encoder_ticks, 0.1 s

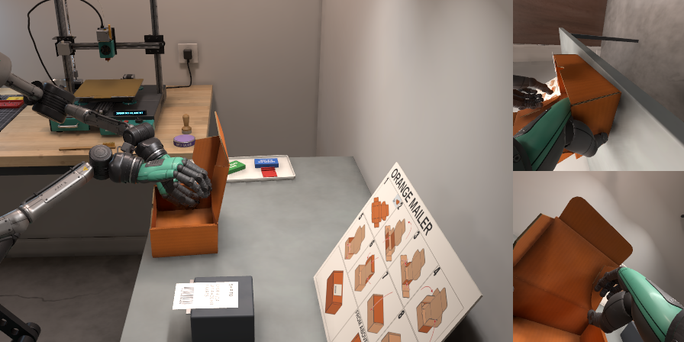R joints 29 14 -45 96 -36 -59 64, 607 -52 984, 64 -7 -76, 76 -9 65, 35, tips 15 23 124, 21 74 125, 4 71 125, -13 72 122, -27 74 109. L joints 40 38 -54 91 50 -38 -68, 581 108 882, 73 13 -68, -2 99 16, 3, tips 16 -34 124, 22 -53 125, 4 -51 124, -12 -48 121, -28 -50 109. Torso joints 330. Base. Camera 691 -1222 1571, 4 91 -41, 100 -4 -1
2381,2209,1538,3145,1642,1371,2776,35,15,23,124,21,74,125,4,71,125,-13,72,122,-27,74,109,2502,2477,1434,3083,2618,1615,1277,3,16,-34,124,22,-53,125,4,-51,124,-12,-48,121,-28,-50,109,330,0,0,2048

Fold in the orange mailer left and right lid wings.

2349,2271,1553,3302,1793,1283,2665,35,15,23,124,21,75,126,4,71,125,-13,72,122,-27,74,109,2493,2477,1429,3068,2619,1639,1260,0,20,-71,104,19,-32,115,5,-43,120,-11,-44,119,-28,-50,109,329,0,0,2048
